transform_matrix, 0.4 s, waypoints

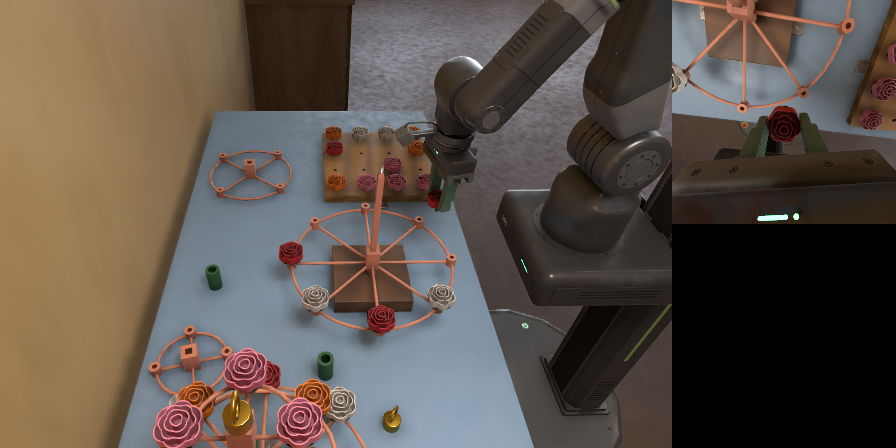R 338 -23 156, 0 -1 -100, 22 -98 1, 38. Base. Camera 571 662 727, -4 -73 -68, -100 4 2
matrix: 0.975 0.221 -0.001 0.338 0.221 -0.975 -0.008 -0.023 -0.003 0.008 -1.000 0.156; gripper: 0.038
base: 0.000 0.000 0.000

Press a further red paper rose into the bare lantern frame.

matrix: 0.975 0.221 -0.003 0.315 0.221 -0.975 0.001 0.052 -0.003 -0.001 -1.000 0.150
